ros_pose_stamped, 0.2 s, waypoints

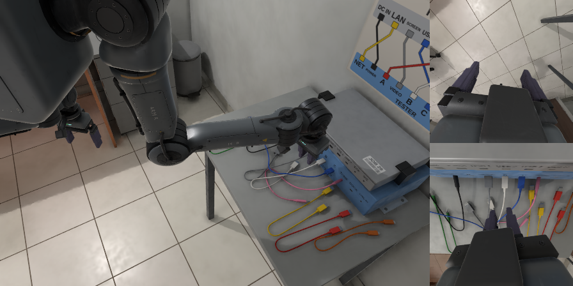R 251 -620 886, 17 -17 -97, -66 -75 1, 23. L 220 120 820, 0 0 -100, 0 -100 0, 94. Base. Camera -342 -443 1604, 63 12 -77, 19 -98 1
right_pose: {position: {x: 0.2509, y: -0.6204, z: 0.8857}, orientation: {x: 0.928, y: -0.353, z: 0.110, w: 0.047}}
right_gripper: {position: 0.0229}
left_pose: {position: {x: 0.2204, y: 0.1197, z: 0.8203}, orientation: {x: -1.000, y: 0.000, z: 0.000, w: 0.000}}
left_gripper: {position: 0.0940}
base: {forward: 0.0000, left: 0.0000, turn_left: 0.000}

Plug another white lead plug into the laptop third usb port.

right_pose: {position: {x: 0.2527, y: -0.5911, z: 0.8918}, orientation: {x: 0.945, y: -0.313, z: 0.094, w: 0.031}}
left_pose: {position: {x: 0.2202, y: 0.1196, z: 0.8204}, orientation: {x: -1.000, y: 0.000, z: 0.000, w: 0.000}}
base: {forward: -0.0001, left: 0.0001, turn_left: 0.000}
